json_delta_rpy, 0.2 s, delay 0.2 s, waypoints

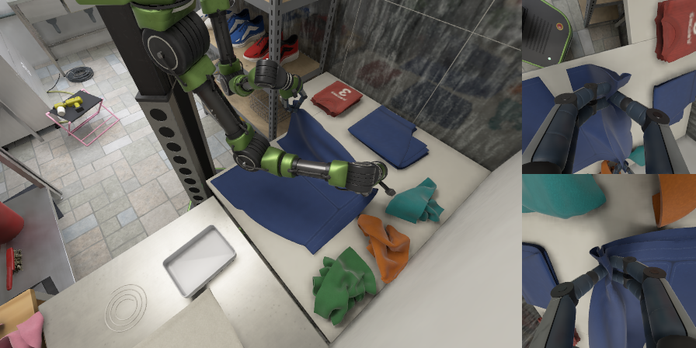R 669 -331 951, 23 20 -95, -72 -62 -31, 1, tips 0 -9 145, 12 9 146, -12 9 146. L 405 -18 1046, 24 20 -95, 89 35 29, 0, tips 0 9 143, 12 -6 145, -12 -5 144. Base. Camera 326 -813 1710, -5 57 -82, 100 6 -2

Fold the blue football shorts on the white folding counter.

{"right": {"position": {"x": 0.8, "y": 0.9, "z": 0.1}, "grip": 0.00, "thumb": {"thumb_x": 0.0, "thumb_y": 24.1, "thumb_z": -13.5}, "index": {"index_x": 0.0, "index_y": -18.6, "index_z": -8.3}, "middle": {"middle_x": 0.0, "middle_y": -19.8, "middle_z": -9.5}}, "left": {"position": {"x": -1.0, "y": -1.1, "z": -1.1}, "rotation": {"roll": -0.1, "pitch": 0.1, "yaw": 0.0}, "thumb": {"thumb_x": 0.0, "thumb_y": -18.7, "thumb_z": -10.1}, "index": {"index_x": 0.0, "index_y": 16.0, "index_z": -8.3}, "middle": {"middle_x": 0.0, "middle_y": 13.6, "middle_z": -6.6}}, "base": {"forward": 0.1, "left": 0.1, "turn_left": 0.0}}
